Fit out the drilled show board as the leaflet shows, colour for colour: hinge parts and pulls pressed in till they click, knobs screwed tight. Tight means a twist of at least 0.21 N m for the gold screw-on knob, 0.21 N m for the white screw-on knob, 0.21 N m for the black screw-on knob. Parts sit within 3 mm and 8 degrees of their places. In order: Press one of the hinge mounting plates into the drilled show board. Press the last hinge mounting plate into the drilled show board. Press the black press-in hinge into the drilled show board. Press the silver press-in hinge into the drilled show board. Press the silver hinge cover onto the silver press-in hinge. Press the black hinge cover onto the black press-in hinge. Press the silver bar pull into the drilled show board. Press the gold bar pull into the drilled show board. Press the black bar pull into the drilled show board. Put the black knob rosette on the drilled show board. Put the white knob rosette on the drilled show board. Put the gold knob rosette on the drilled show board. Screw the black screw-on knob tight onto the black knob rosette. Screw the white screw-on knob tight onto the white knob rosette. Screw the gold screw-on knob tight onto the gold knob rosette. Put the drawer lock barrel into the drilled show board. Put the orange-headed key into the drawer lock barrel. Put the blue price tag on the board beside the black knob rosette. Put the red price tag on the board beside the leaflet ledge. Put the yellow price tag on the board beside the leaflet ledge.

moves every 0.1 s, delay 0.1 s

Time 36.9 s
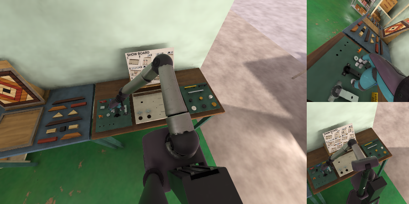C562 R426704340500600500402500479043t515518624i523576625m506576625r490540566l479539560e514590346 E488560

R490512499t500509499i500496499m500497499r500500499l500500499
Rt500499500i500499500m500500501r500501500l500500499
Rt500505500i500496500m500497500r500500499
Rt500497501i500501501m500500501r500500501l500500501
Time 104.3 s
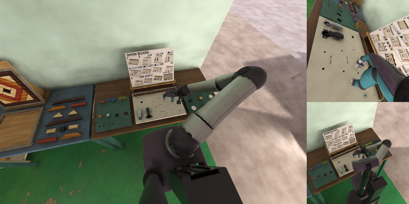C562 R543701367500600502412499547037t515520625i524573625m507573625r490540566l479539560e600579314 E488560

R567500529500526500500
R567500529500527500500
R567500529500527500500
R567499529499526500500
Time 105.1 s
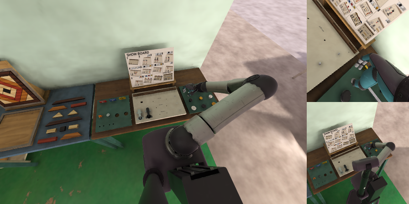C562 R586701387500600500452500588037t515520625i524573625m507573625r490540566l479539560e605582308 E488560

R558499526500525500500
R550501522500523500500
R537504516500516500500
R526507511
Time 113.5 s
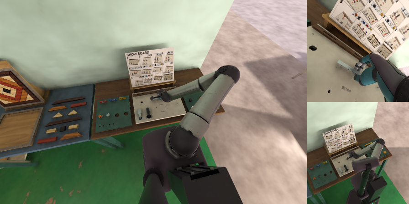C562 R519704372500600504482496598008t515536624i523559625m506559625r490543556l478542551e588591331 E488560

hold
hold
hold
R500501499
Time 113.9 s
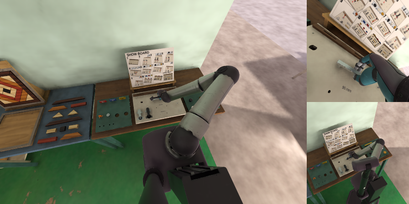C562 R519704372500600504482496598008t515536624i523559625m506559625r490543556l478542551e588592331 E488560

R500504499
R500505499
R500505499
R500505499
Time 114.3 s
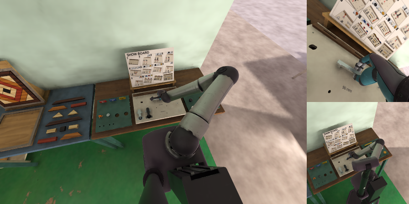C562 R519706372500600504482496598008t515536624i523559625m506559625r490543556l478542551e588593332 E488560

R500505499
R500505499
R500504499
R500504499t502516495
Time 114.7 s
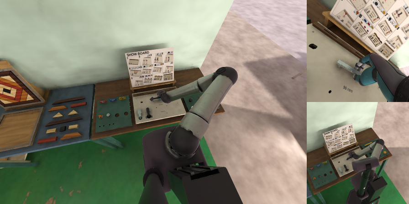C562 R518706372500600504482496598008t514536624i523558625m506559624r490543556l478542551e588594332 E488560

hold
Rt503517494
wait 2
R500501499
R500498499
R500497499
R500496499
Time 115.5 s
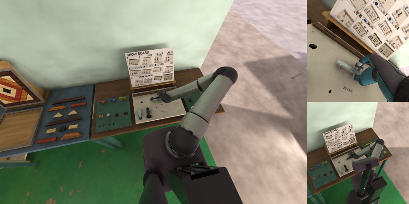C562 R519706372500600504482496598008t515536624i523558625m506559624r490543556l478542551e588593332 E488560

hold
hold
hold
R500498499t502512496i499494498m499494498e504504498
R500499499t501504499i500498499m500498499e503504499
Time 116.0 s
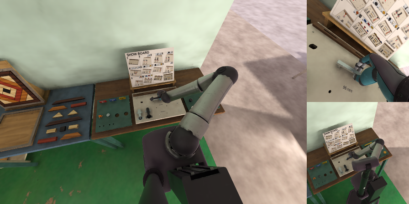C562 R519706372500600504482496598008t515536624i523559625m506559625r490543556l478542551e588593332 E488560

R500498499t500499500i500501500m500501500e502502499
R500495499t500497500i500503500m500503500e500496499
R501485499t500495500i500505500m500505500
R505477501t500487500i500512500m500512500r500498504l500498504
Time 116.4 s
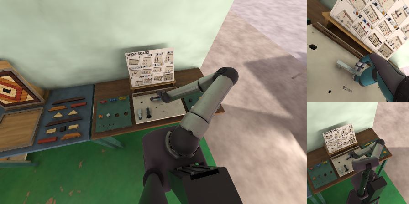C562 R519704372500600504482496598014t515532624i524561625m506562625r490543556l478542551e589593331 E488560

R518478507t500489500i500510500m500510500r500499503l500499503
R532484515r500498507l501498506
R546491522r500499504e516480476
R556496527499499500500r500500504l500500503e518484475
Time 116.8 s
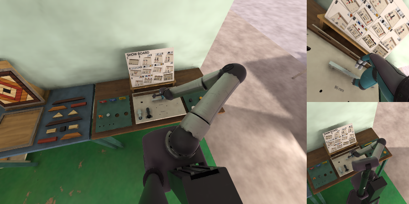C562 R527699376500600504482496598035t515522624i524571625m506572625r490541562l479539556e591584326 E488560

R561498529r500500502l500500502
R564498530r500500502l500500502
R564499530
R564499530499499500500r500500502
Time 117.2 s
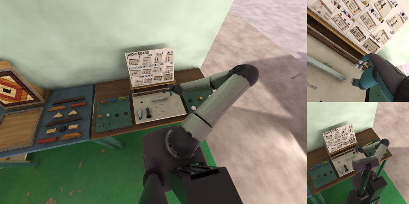C562 R546699386500600503481497598035t515521624i524571625m506572625r490541564l478539559e595580319 E488560

R564499530r500499501
R564498530r500499501
R564498530
R564498530499499500500
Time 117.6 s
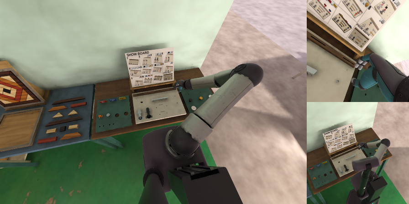C562 R567699396500600502480498598035t515521624i524571625m506572625r490540566l478539559e595577318 E488560

R564499530
R562499530
R557503527e495516514
R549507523e496520515
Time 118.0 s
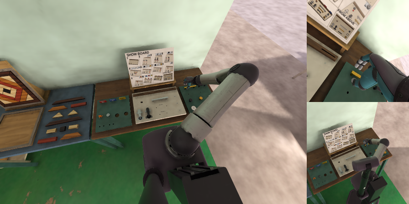C562 R586699406500600500480500598035t515521624i524571625m506572625r490540566l478539559e593580322 E488560

R535512516e499522512
R521514510500500499500e502521508
R510511504e503515504
R504506501e502508502
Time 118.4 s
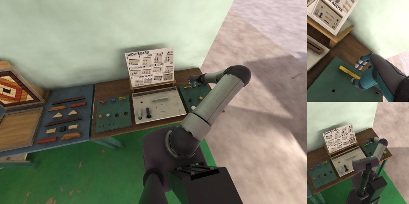C562 R596703410500600500479500598035t515521624i524571625m506572625r490540566l478539559e593587325 E488560

R501501499500500500500
R500500499
hold
hold
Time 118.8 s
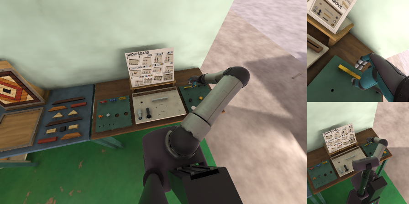C562 R596704411500600500479500598035t515521624i524571625m506572625r490540566l478539559e593588325 E488560

R499506499t500505500i500496500m500496500
R499512498
R499516498m500496500
R499515499t500501500i500501500m500499500
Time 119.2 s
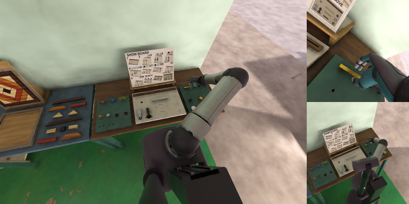C562 R596707410500600500479500598027t515526624i524568625m506568625r490540566l478539559e594590325 E488560

R499511499t501507498i500497499m500497499r500500499
Rt500502500i500498500m500498500r500500501
R500502499501499499500t501507499i500497500m500497499r500500499
Rt501514496i499494499m500493498r500500497l501500498
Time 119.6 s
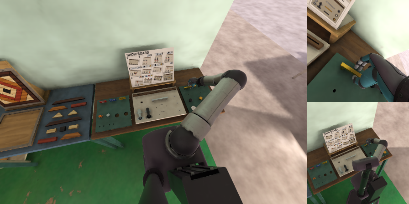C562 R596710410500600500479500598021t515530624i524566625m506566625r490540566l478539559e595593326 E488560

Rt500501500i500500501m500499500r500501500l501500500
R499500499500500500500t499494502m500502502r500500501
Rt499490503
Rm500502501l500500501
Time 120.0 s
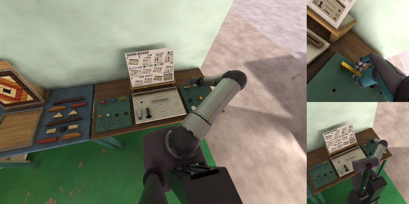C562 R596710410500600500479500598021t515529624i523566626m506566626r490540566l479539559e595593325 E488560

Rt500498500
Rt500507500i500494500m500494500
hold
Ri500493500m500494500
Rt500504499i500497499m500498499
